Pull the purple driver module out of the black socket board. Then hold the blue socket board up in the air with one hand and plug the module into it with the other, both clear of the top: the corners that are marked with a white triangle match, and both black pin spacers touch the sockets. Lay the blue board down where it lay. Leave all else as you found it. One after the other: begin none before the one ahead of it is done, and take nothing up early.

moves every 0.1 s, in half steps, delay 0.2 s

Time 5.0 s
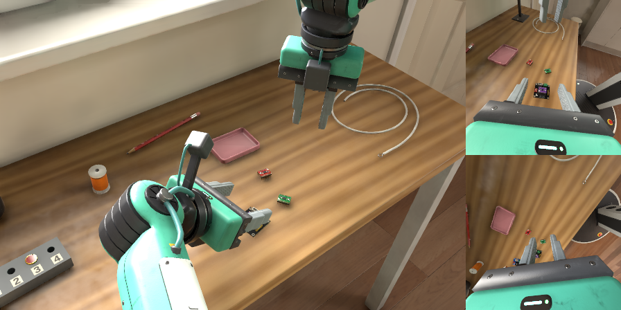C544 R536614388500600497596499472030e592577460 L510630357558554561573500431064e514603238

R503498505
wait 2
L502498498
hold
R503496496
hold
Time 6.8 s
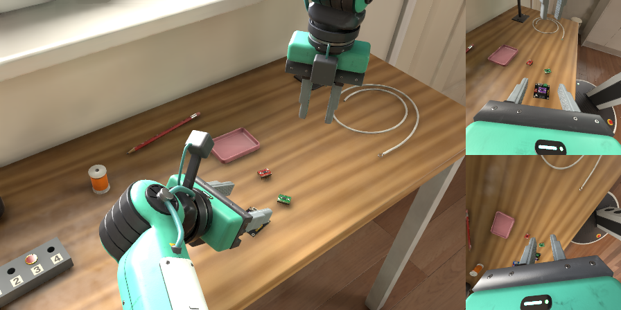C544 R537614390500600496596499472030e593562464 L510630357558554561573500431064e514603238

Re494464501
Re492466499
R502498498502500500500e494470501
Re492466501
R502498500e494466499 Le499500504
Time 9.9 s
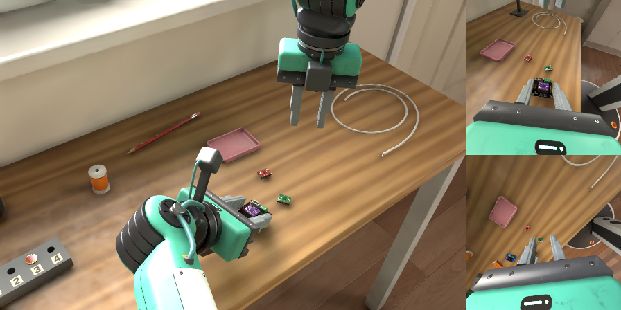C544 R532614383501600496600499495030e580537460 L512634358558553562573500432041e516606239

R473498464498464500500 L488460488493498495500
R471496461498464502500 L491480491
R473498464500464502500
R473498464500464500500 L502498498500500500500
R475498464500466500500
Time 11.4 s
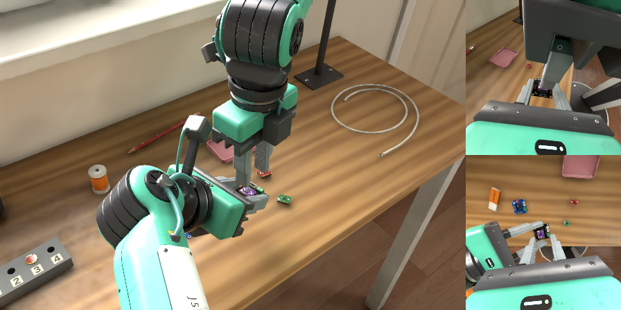C544 R510617357503600496567501574030e547535438 L510625357559554560574495433041e513601238

hold
hold
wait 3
L503496496
hold
hold
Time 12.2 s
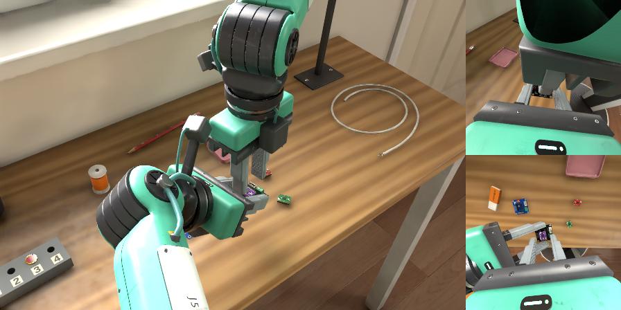C544 R510618357503600496567501574030e547535438 L510625357559554560574495433041e513601238

hold
R503512496498500500494
R501524494
R501524496498498500500
R501518496
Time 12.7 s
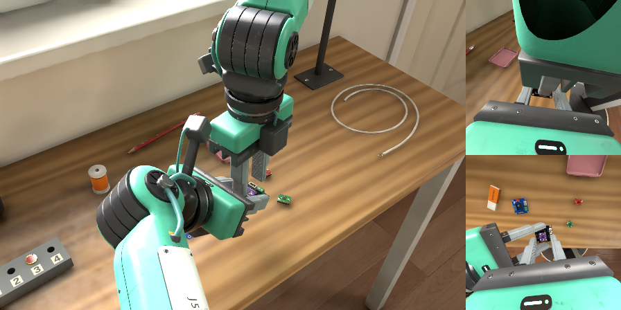C544 R510621356503600495567502574024e547537438 L510624356559554560574495433041e513601238

R502508498
hold
hold
R502500500
hold
hold
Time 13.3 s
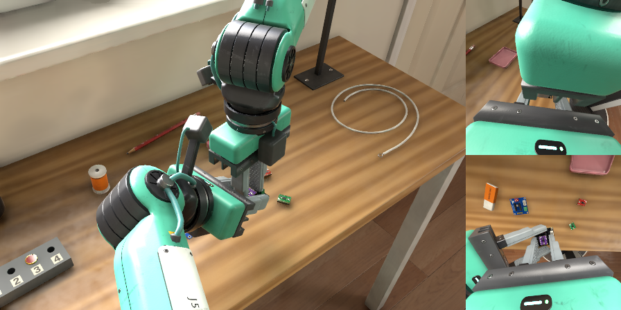C544 R510624356503600494566502575024e546539438 L510625356559554560574495433041e513601238

R502500498502500500476
hold
hold
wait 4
R502492500e500494500
R502486500e500488498
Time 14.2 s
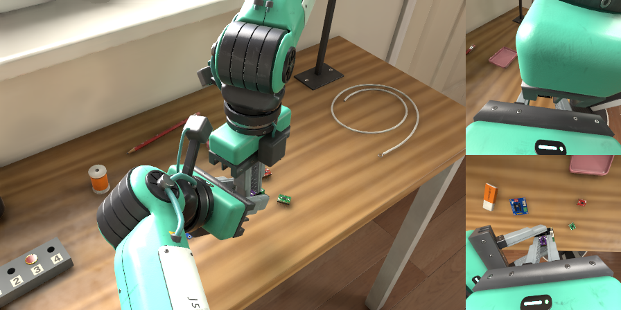C544 R510624356503600495567502575015e546539437 L510625357559554560574495433041e513601238

R500484498 L502500498
R500482498500500500500
R500480498
R500478498
R500474498
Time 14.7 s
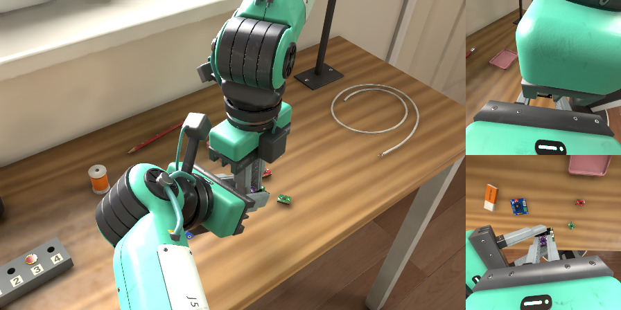C544 R510622357503600495567502575015e546537437 L510623357559553561574495433041e513601238

R500472498
hold
hold
hold
hold
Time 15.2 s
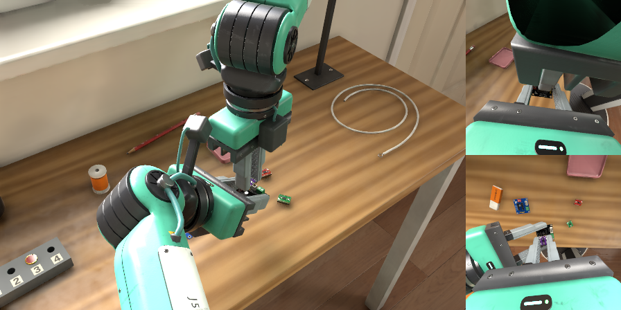C544 R509618357503600495567502575015e547535438 L510625357559554560574495433041e513601238

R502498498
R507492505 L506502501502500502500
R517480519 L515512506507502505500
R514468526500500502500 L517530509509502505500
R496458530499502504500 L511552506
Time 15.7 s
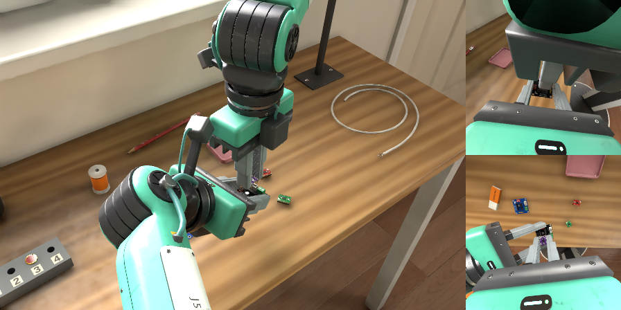C544 R511616359503600495567502575015e550534440 L511626357558554561573498432041e514602238

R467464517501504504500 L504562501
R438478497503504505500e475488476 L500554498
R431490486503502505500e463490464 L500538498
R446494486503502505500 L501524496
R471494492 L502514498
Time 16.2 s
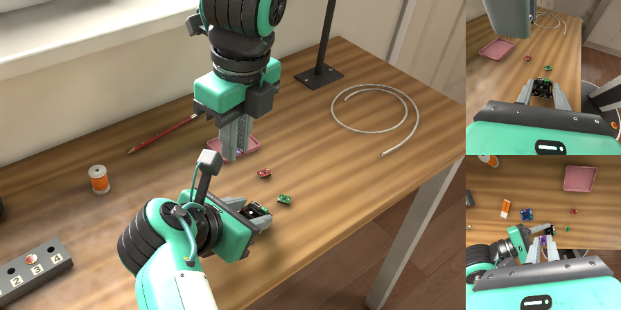C544 R500609361499600496568504573015e549531439 L512640358558553562573500432041e518608239

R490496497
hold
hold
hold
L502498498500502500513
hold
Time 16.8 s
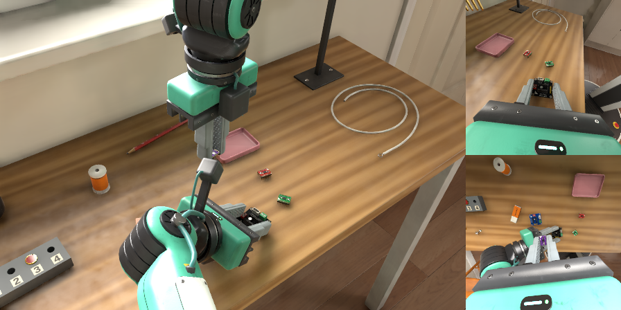C544 R496609361498600496569504573015e547531437 L513642358558553562573500432041e518609240

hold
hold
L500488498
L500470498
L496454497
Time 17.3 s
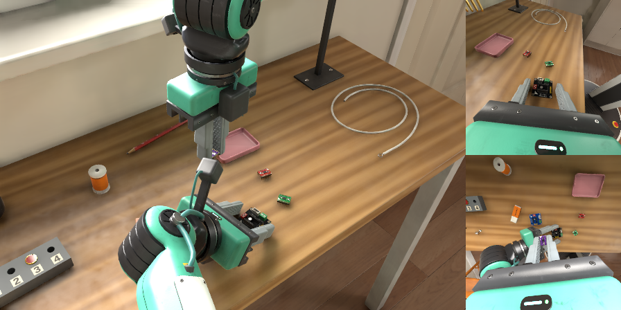C544 R496609361498600496569504573015e547531437 L513641358558553562573500431054e518609240

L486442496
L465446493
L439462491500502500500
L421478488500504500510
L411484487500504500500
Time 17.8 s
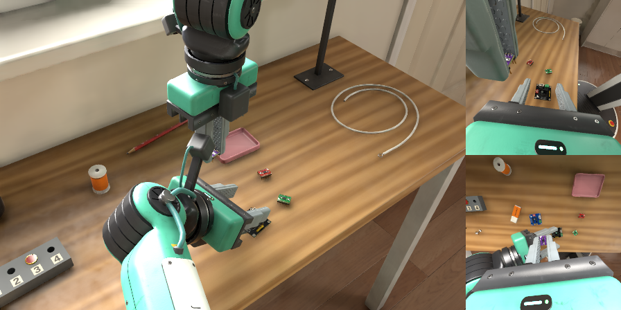C544 R496608361498600496569504572015e547531437 L507630357558553561572500431054e514602241

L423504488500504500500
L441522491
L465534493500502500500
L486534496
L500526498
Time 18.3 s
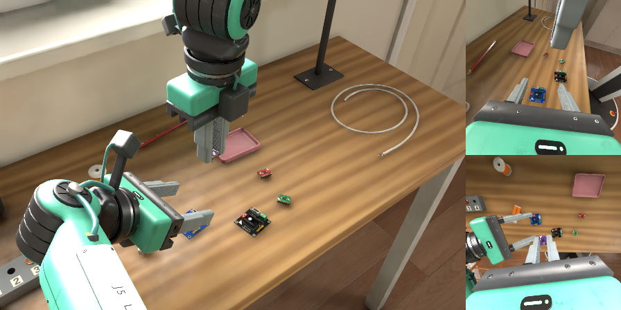C544 R496609361498600497569504573015e547531437 L487631355560553560570500429064e511597250

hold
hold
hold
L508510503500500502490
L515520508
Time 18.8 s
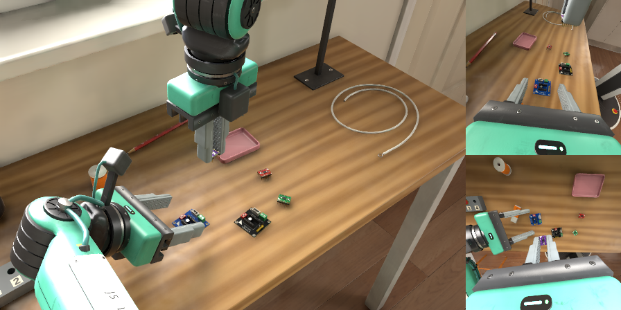C544 R496609361498600496569504573015e547531437 L486635355561553560570500429064e512598251

L517520511
L511516508
L508514503498500500500
L504512499
L502506498
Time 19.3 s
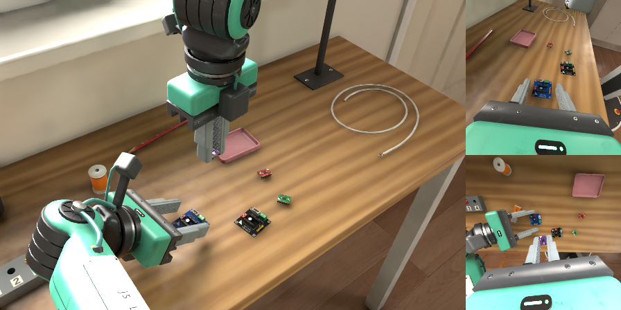C544 R496609361498600496569504573015e547531437 L489640357560553559570500429054e513601252

hold
hold
L502500498500500500476
hold
hold
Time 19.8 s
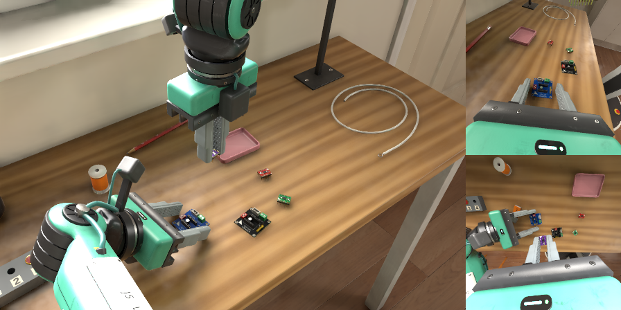C544 R496609361498600496569504573015e547531437 L489642357561553559570500428047e513601253

hold
R495504491 L502488498
R485516480 L502466498
R476526468502500502500 L501442494
R473532466 L500426488500498502500
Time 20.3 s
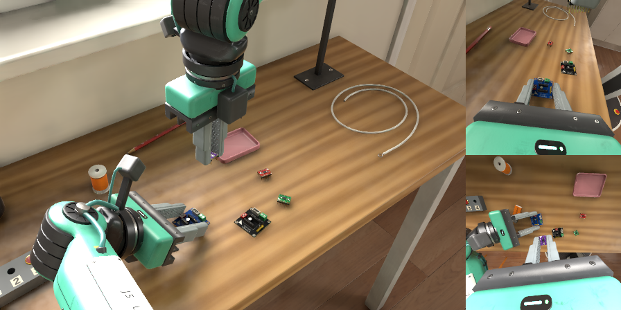C544 R494611359498600496569504573015e545532435 L489639357561554559570500429041e513600252

R476534468 L501430482497496504500
R483532477 L500452474495494503500
R490522486e485508482 L502474476495494503500
R497508493e492500489
Re497500495 L503496496
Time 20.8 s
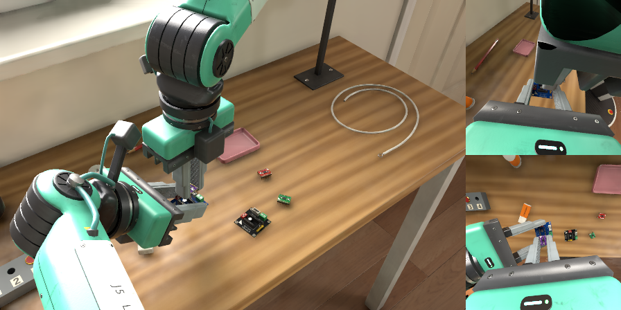C544 R488619352497600497569504573015e538536427 L488625352556557560573500432041e509595243

hold
R502498500 L502498500
hold
hold
R500500498503500505500
R500502498509500509500
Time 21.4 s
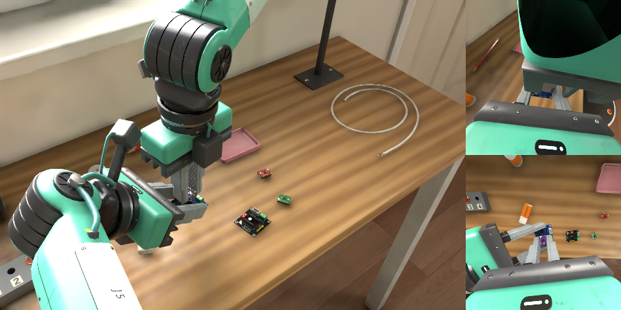C544 R488619352497600497569504573015e538536427 L488624352556558560573500432041e509595242

R500502498512500514500
R500502498514498516500
R500504498512498514500
R500502500509500509500
R500498500505500505500
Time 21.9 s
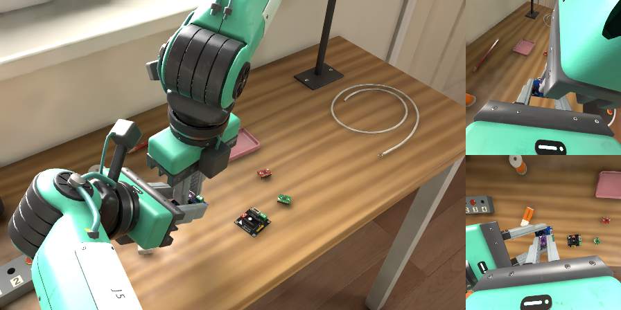C544 R488621352486599507568505574015e536533424 L488624352556557560573500432041e509595242

R500498498
hold
hold
R502502500
R504504501502500500500
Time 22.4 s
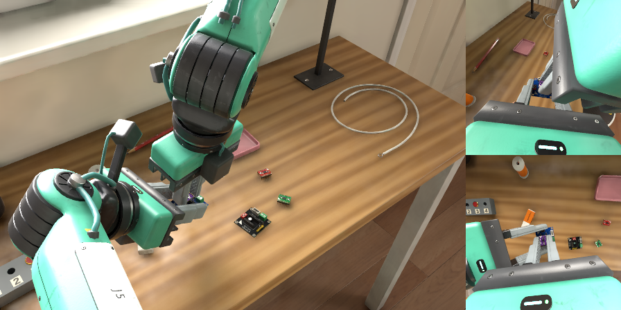C544 R488621352484598509567504574015e535533423 L488624352556557560573500432041e509595242

R502506500
R502508498
R502512498
R502516498
hold
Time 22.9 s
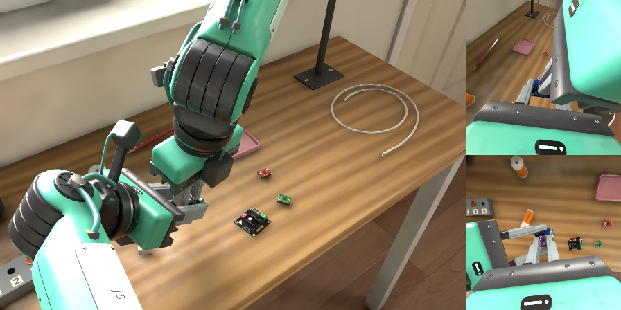C544 R488623352483598510567504574015e535534423 L488625352556558559573499432041e509595242

hold
R502502500
R502496500
R502496498
hold
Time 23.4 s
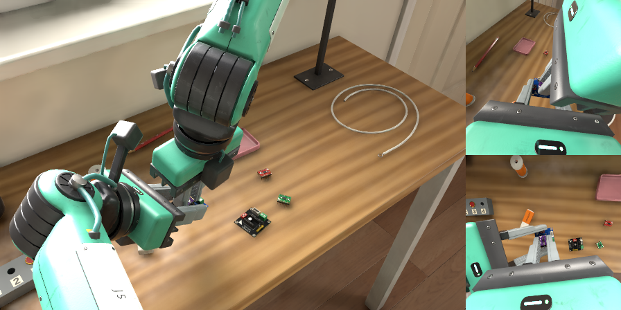C544 R488623352483598510567504574015e535534423 L488625352556558559573500432041e509595242

hold
L502498498500500500510
L502498498500500500506
hold
hold
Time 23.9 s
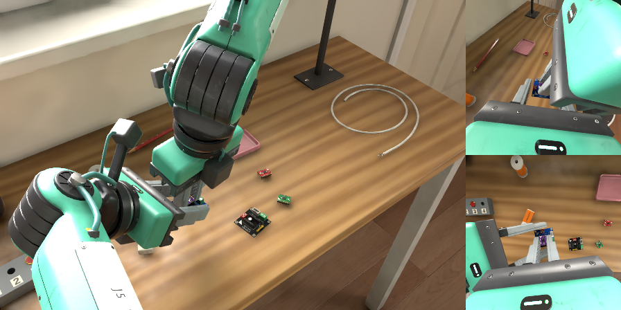C544 R488623352484598510567504574015e535534423 L488624352556558559573500432047e509595242

L502502498
L502506500
L504506501
hold
hold
L500498498500500500483
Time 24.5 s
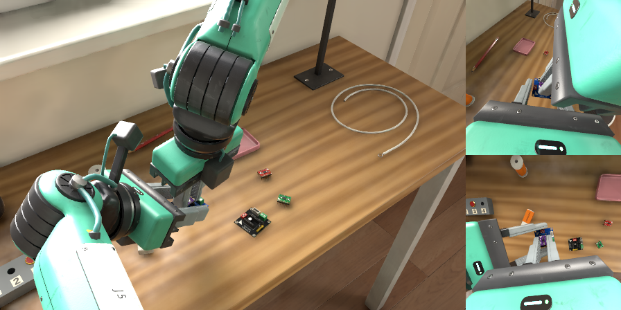C544 R488623352484598510567504574015e535534423 L489625352556558559573500432047e509595243

hold
hold
hold
R502498498500500500510
R502498498500500500506
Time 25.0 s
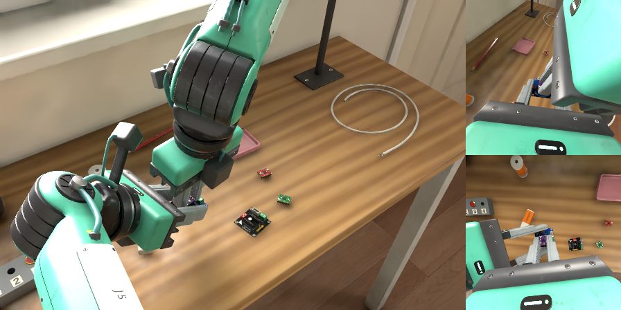C544 R488623352483598510567504574015e535534423 L489626352556558559573499432041e509595243

hold
hold
R502498500498500498500
R502498500495500495500
R502498500491500493500
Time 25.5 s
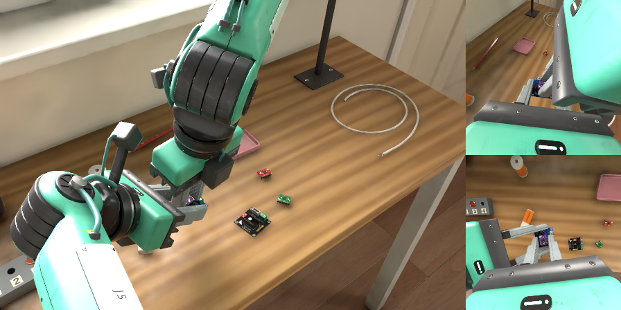C544 R488623352484598510567504574021e535534423 L489626352556558559573499432041e509595243

R502498498486498488500
R502498498484498485500
R502498500486500486500
R502498498489500490500
hold
